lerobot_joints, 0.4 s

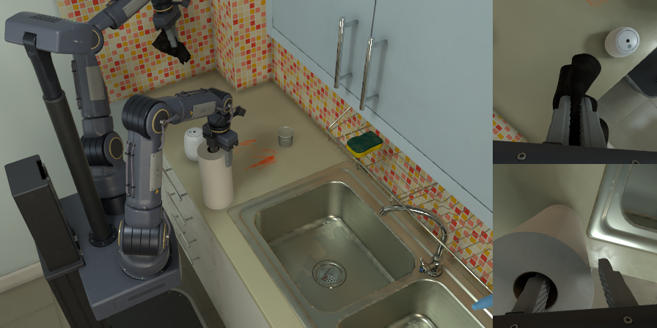R joints -63 36 -35 96 3 65 10, 392 9 206, -2 -1 -100, 34 -94 0, 50. L joints 45 16 35 56 -21 101 -67, 436 458 390, 12 -11 -99, -75 -66 -2, 9. Torso joints 576. Base. Camera -69 -1154 1339, 31 66 -68, 89 -46 -4
{"right_j1.pos": -62.7, "right_j2.pos": 35.5, "right_j3.pos": -34.9, "right_j4.pos": 96.0, "right_j5.pos": 3.0, "right_j6.pos": 65.5, "right_j7.pos": 10.0, "right_grip.pos": 46, "left_j1.pos": 44.7, "left_j2.pos": 15.7, "left_j3.pos": 34.8, "left_j4.pos": 55.6, "left_j5.pos": -21.3, "left_j6.pos": 100.6, "left_j7.pos": -67.3, "left_grip.pos": 8, "t1.pos": 575.6, "forward.pos": 0.0, "left.pos": 0.0, "turn_left.pos": 0.0}

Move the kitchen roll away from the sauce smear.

{"right_j1.pos": -63.5, "right_j2.pos": 34.1, "right_j3.pos": -35.1, "right_j4.pos": 94.6, "right_j5.pos": 2.1, "right_j6.pos": 68.0, "right_j7.pos": 10.3, "right_grip.pos": 46, "left_j1.pos": 44.7, "left_j2.pos": 15.7, "left_j3.pos": 34.8, "left_j4.pos": 55.5, "left_j5.pos": -21.2, "left_j6.pos": 100.7, "left_j7.pos": -67.2, "left_grip.pos": 5, "t1.pos": 575.7, "forward.pos": 0.1, "left.pos": 0.1, "turn_left.pos": 0.0}
